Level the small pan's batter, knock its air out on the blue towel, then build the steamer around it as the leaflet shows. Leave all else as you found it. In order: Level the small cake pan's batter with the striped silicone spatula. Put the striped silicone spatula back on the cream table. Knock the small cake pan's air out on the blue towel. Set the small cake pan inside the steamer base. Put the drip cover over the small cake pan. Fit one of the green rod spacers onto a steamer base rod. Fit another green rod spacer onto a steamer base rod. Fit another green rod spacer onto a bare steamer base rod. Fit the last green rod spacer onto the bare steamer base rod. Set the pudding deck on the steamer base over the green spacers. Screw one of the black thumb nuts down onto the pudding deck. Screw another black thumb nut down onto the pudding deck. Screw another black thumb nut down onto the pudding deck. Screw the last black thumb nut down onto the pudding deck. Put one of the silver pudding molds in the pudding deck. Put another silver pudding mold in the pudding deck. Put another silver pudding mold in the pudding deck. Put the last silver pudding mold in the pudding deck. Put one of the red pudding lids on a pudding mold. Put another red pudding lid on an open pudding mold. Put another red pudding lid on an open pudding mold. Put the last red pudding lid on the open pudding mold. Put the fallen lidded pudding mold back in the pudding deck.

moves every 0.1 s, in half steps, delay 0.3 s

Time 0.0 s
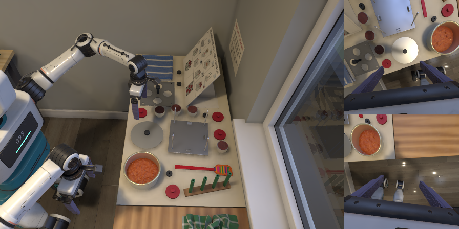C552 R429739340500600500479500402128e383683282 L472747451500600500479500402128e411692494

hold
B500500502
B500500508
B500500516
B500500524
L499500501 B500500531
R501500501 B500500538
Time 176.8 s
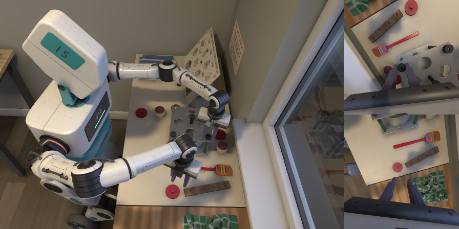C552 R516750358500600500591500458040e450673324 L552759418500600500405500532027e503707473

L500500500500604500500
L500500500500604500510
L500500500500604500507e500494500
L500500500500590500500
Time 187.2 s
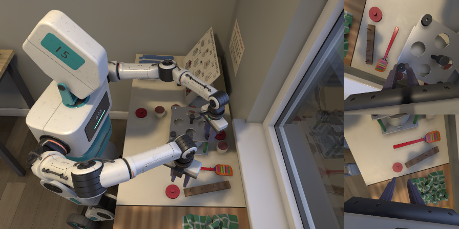C552 R516750358500600500591500458040e450673324 L552760418500600500457500590026e503707473

L500500500500546500500
L500500500500592500510
L500500500500610500509e500496500
L500500500500596500500
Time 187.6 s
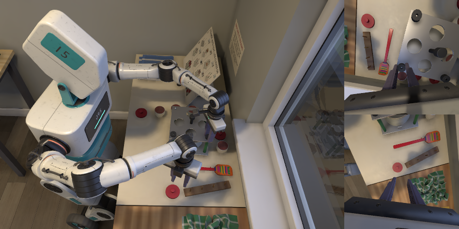C552 R516750358500600500591500458040e450673324 L552760418500600500467500594026e503707473

L500500500500518500500
L500500500500436500500
L500502500500396500500e500498500
L500502500500388500500
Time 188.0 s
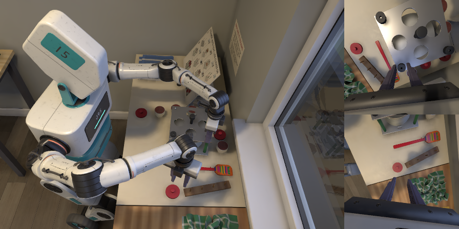C552 R516750358500600500591500458040e450673324 L552760418500600500529500596036e503707473

L500500500500388500500
L500500500500388500500
L500500500500388500500e500496500
L500500500500388500500
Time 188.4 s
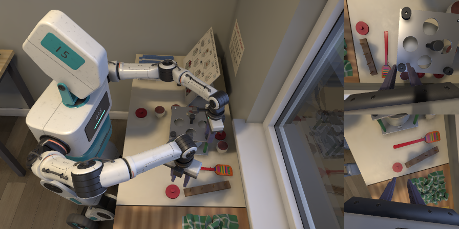C552 R516750358500600500591500458040e450673324 L552760418500600500474500597035e503707473

L500498500500388500500
L500500500500388500500
L500500500500388500500e500498500
L500500500500388500500
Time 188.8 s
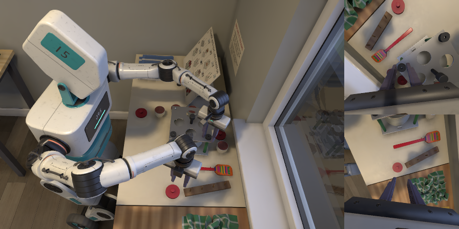C552 R516750358500600500591500458040e450673324 L552760418500600500416500555035e503707473

L500500500500388500500
L500502500500390500500
L500500500500390500500e500496500
L500498500500388500500
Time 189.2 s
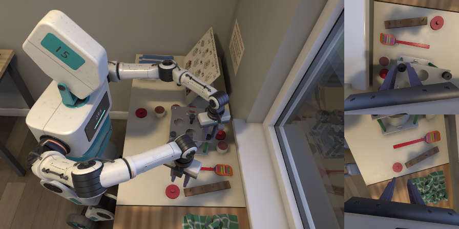C552 R516750358500600500591500458040e450673324 L552760418500600500407500464035e503707473

L500498500500388500500
L500502500499388501500
L500500500500388500500e499498501
L500500500500388500500
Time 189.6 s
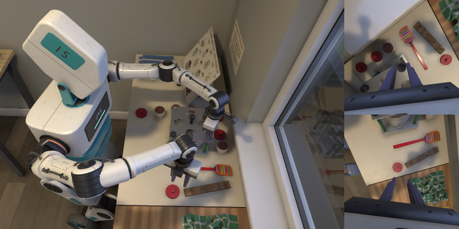C552 R516750358500600500591500458040e450673324 L552760418501600500464501407035e503707473

L500498500500388500500
L500502500500388500465
L500500500500388500500e500496500
L499500499500404500500
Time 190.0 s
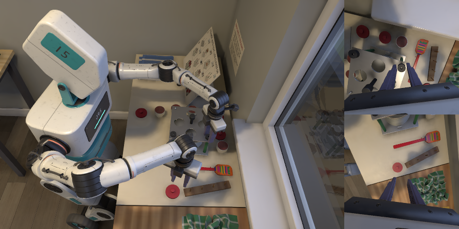C552 R516750358500600500591500458040e450673324 L552760417500600500545500411035e503708472

L500498500499482499500
L500502500500566500500
L501500501500604500500
L501500501500610500500e499496504
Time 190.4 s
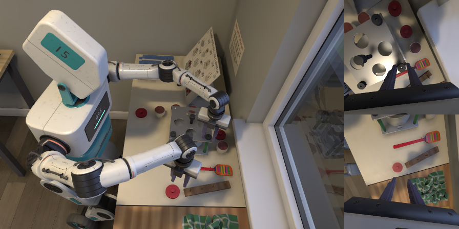C552 R516750358500600500591500458040e450673324 L552760418500600501593500463035e503707472

L501500501500612500500
L501500501500612500500
L503500500500612500500
L503500500500612500500e500496497
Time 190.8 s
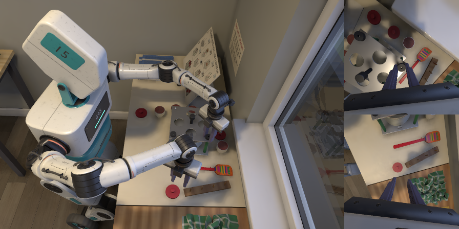C552 R516750358500600500591500458040e450673324 L552760417500600500559500420026e503708473

L503500500500612500500
R501500501 L503500500500612500500
L501500499500612500500
L501500499499610499500e501496501
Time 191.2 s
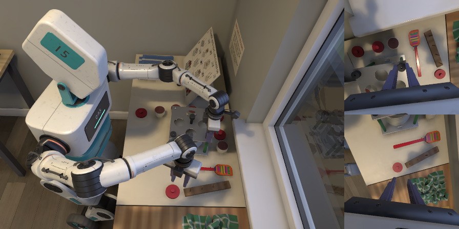C552 R516750358500600500591500458040e450673324 L552760418500600500480500402026e503708473

L501500499499612499500
L501500499500612500500
L501500499500612500500
L500500497500612500500e499496501
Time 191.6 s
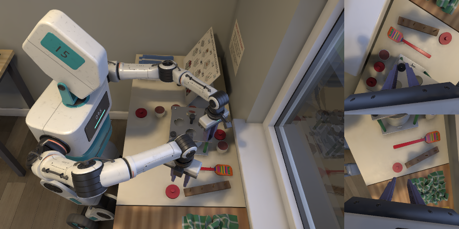C552 R517750358500600500591500458040e450673324 L552760418500600500414500449026e503707473

L500500497500612500500
L500500497500612500500
L500500497500612500500
L499500499500612500500e501496499
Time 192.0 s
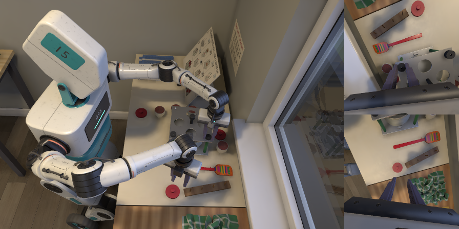C552 R517750358500600500591500458040e450673324 L552760418500600500405500530026e503707473

L499500499500612500500
L499500499500612500510
L499500499501612501508
L499500499501598501500e500496494
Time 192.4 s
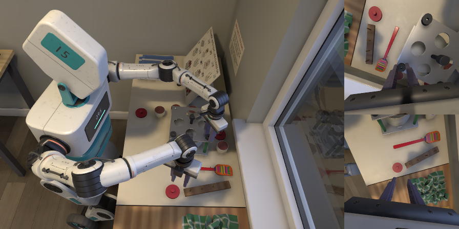C552 R517750358500600500591500458040e450673324 L552760418501600500458500591026e503707473

L499500499500520500500
L499500501500436500500
L500502503500394500500
L501502501500388500500e500496500
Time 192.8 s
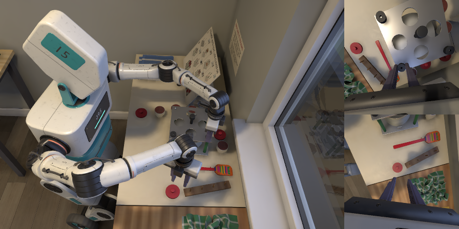C552 R517750358500600500591500458040e450673324 L552760418500600500529500596026e503707472

L500500500500388500500
L500498500500388500500
L500500500500388500500
L500500500500396500500
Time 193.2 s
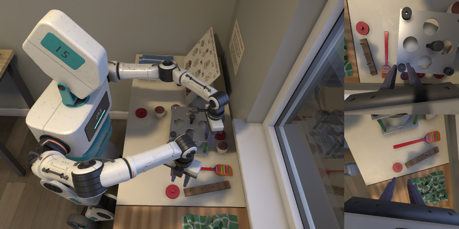C552 R517750358500600500591500458040e450673324 L552760418500600500484500599034e503707473

L500500500500434500500e500496500
hold
hold
hold
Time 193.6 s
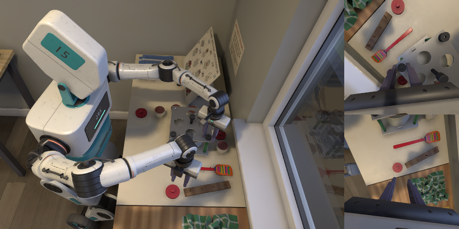C552 R517750358500600500591500458040e450673324 L552760418500600500412500547034e503708473

L500500500500454500500
L500500500500406500500
L499500499500390500500
L500500500500390500500e500496500
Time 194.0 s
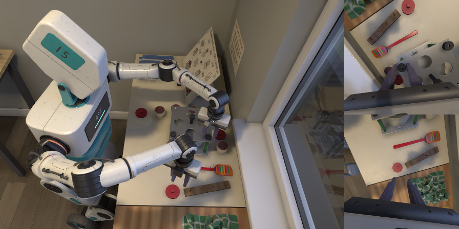C552 R517750358500600500591500458040e450673324 L552760418500600500408500538034e503707473

L500500500500388500500
L500500500500388500500
L500502500499388501500
L500500500500388500500e499496501
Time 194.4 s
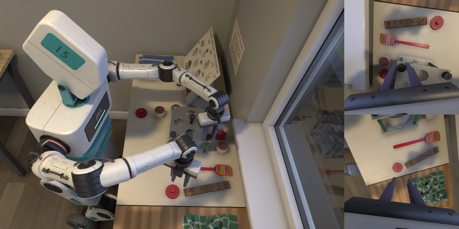C552 R517750358500600500591500458040e450673324 L552760417500600500406500465034e503708473

L500500500500388500500
L500498500500388500500
L500500500499388501500
L500500500500390500500
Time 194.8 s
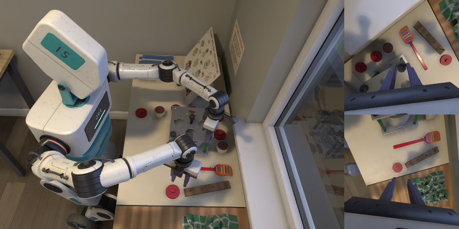C552 R517750358500600500591500458040e450673324 L552760418500600500464500407034e503708473

L500500500500390500500e500496500
L500500500500388500465
L501500501500388500500
L500502500500404500500
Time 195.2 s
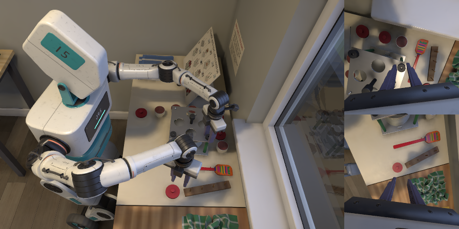C552 R517750358500600500591500458040e450673324 L552760418500600500536500407034e503708472

L500500500499480499500
L500500500500564500500e497494506
L500500500500604500500
L500500500500612500500
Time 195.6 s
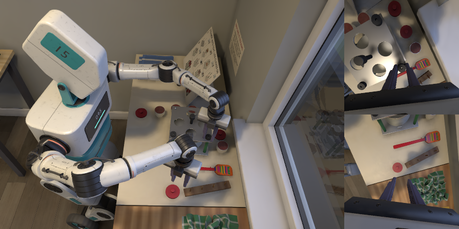C552 R517750358500600500591500458040e450673324 L552760418500600501595500470027e503708472

L500500500500612500500
L500500500500612500500
L500500500500612500500e501494499
L500500500500612500500
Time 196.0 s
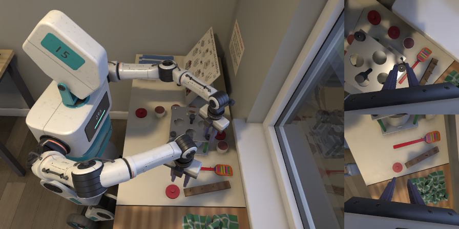C552 R517750358500600500591500458040e450673324 L552760418500600500559500420027e503708473

L500500500500612500500
L500500500500612500500
L500500500500612500500e500496500
L500500500500612500500
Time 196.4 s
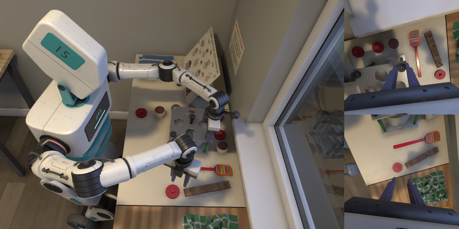C552 R517750358500600500591500458040e450673324 L552760418500600500480500402027e503707473

L500500500500612500500
L500500500500612500500
L500500500500612500500e500496500
L500500500500612500500
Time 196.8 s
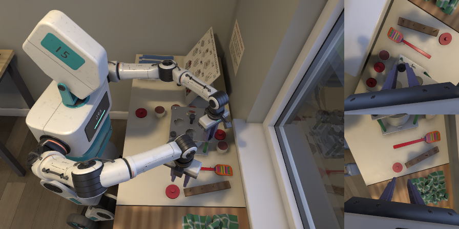C552 R517750358500600500591500458040e450673324 L552760418500600500414500450027e503707473

L500500500500612500500
L500500500500612500500
L500500500500612500500e499496501
L500500500500610500500
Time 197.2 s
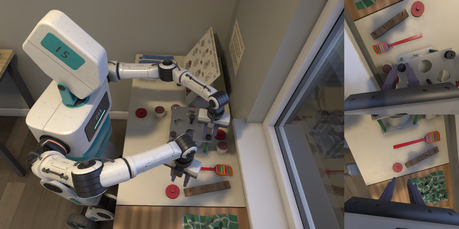C552 R517750358500600500591500458040e450673324 L552760418500600500405500531027e503707473

L500500500500610500500
L500500500500612500510
L500500500500612500507e499496501
L501500499500598500500
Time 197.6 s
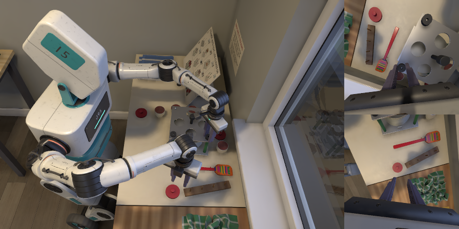C552 R517750358500600500591500458040e450673324 L552760418500600500459500591027e503707473

L501500499500520500500
L500500500500436500500
L499500501500396500500
L500500500500388500500e499496504
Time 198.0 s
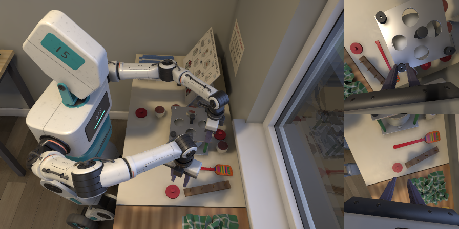C552 R517750358500600500591500458040e450673324 L552760418500600500536500593037e503707473

L500500500500388500500
L500500500500388500500
L500502500500388500500
L500500500501388501500
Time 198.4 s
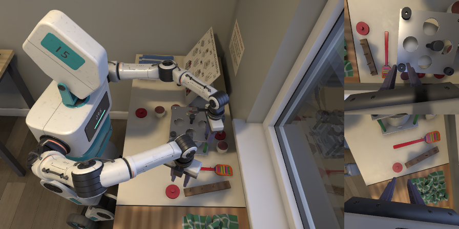C552 R517750358500600500591500458040e450673324 L552760418500600500474500597034e503707473

L500500500501388501500e498494496
L500500500500388500500
L501498501500388500500
L500500500500388500500
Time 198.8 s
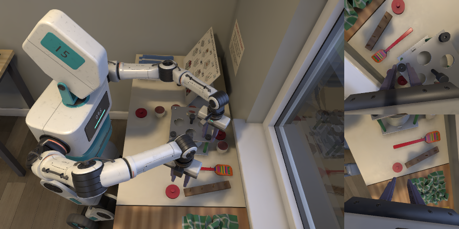C552 R517750358500600500591500458040e450673324 L552760418500600500411500546034e503708473

L499502499500388500500
L500500500500388500500e500496500
L501498501500388500500
L500498500500390500500
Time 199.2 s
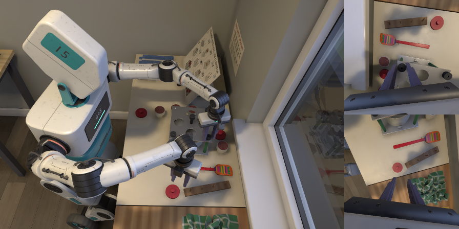C552 R517750358500600500591500458040e450673324 L552760418500600500403500474034e503708473

L499502499500390500500
L500502500500388500466e500498500
L500500500500388500500
L499498501500396500500
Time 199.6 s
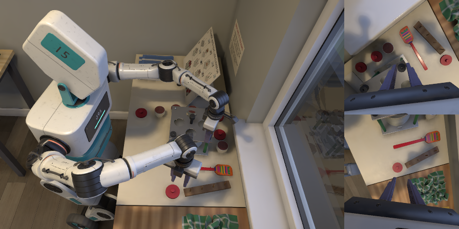C552 R517750358500600500591500458040e450673324 L552760418500600500455500411034e503708473

L500500500499434501500
hold
hold
hold
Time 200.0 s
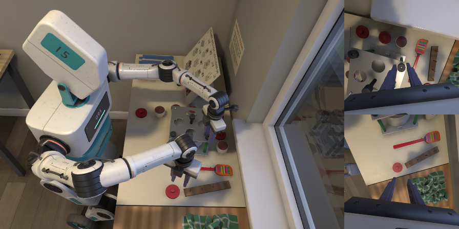C552 R517750358500600500591500458040e450673324 L552760417500600500543500410034e503708473

hold
hold
L501500501499546499500
L501500501499594499500e500496506
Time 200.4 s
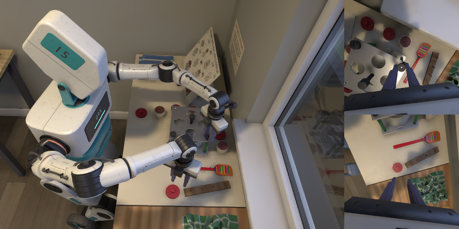C552 R516750358500600500591500458040e450673324 L552760418500600500553500415027e503708472

L503500500499610499500
L503500500500610500500
L501500499500612500500
L501500499499612499500e501496501
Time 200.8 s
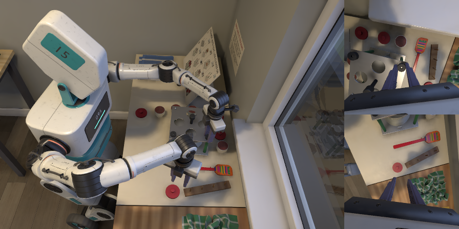C552 R517750358500600500591500458040e450673324 L552760418500600500531500405027e503708473

L501500499499612499500
L501500499500612500500
L501500499500612500500
L501500499500612500500e500496500
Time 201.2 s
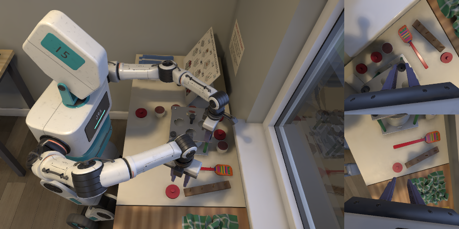C552 R517750358500600500591500458040e450673324 L552760418500600501451500413027e503708473

L501500499499614501500
L501500499499610501500
R500500500 L500500500501460499500
hold
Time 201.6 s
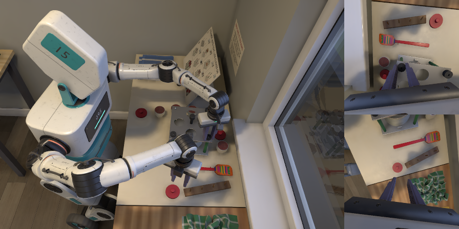C552 R517750358500600500591500458040e450673324 L552760418500600501401500487027e503708473

L500500503501446499500
hold
hold
L500500503500546500500
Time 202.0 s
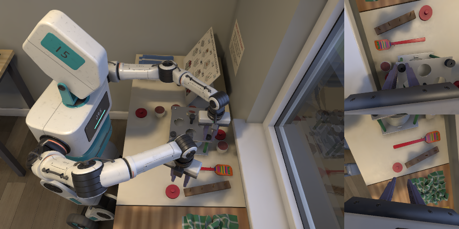C552 R517750358500600500591500458040e450673324 L552760417500600500400500503027e503708472

L500500503500594500500e500494503
L500500500500612500500
L500500500500612500500
L500500500500614500500
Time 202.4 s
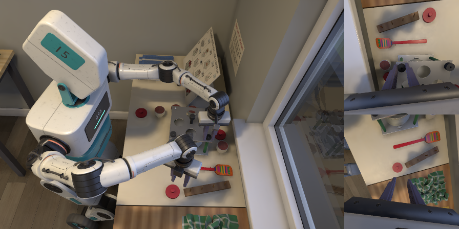C552 R517750358500600500591500458040e450673324 L552760417500600501400500495027e503708472

L500500500500608500514
L499500499500572500500e501494499
hold
hold
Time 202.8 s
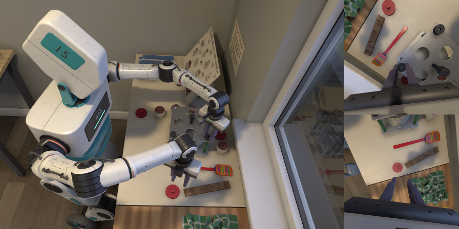C552 R517750358500600500591500458040e450673324 L552760418500600501434500575026e503708473

hold
hold
hold
hold
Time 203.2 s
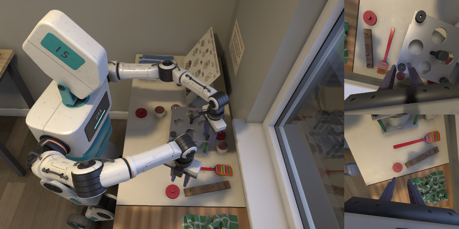C552 R517750358500600500591500458040e450673324 L552760418500600501461499592040e503707473

L501474501
L500444506500498500500
L493424529500488500500
L486424557500474500504e494462548
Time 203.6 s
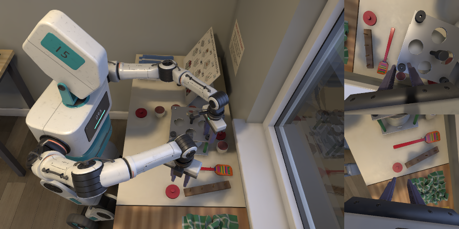C552 R517750358500600500591500458040e450673324 L552760418500600501461499592040e503707473

L481458587500460500500e492470587
L475500609499450501500e486496620
L472528618499446501500e480516627
L472536618500446503500
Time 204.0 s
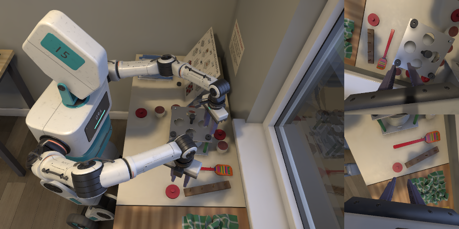C552 R517750358500600500591500458040e450673324 L551746424501600501452500588040e502700477

L472538615501446501500
L472536615501446501500
L472536618500446503500
L474534616500446503500
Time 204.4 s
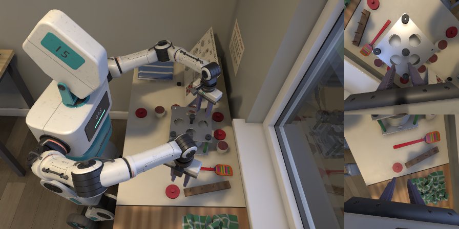C552 R517750358500600500591500458040e450673324 L545749448501600500422500563044e498702503

L474536616501446501500
L474536616501446501500
L472536615501446501500e429512568
L472534615500446500500
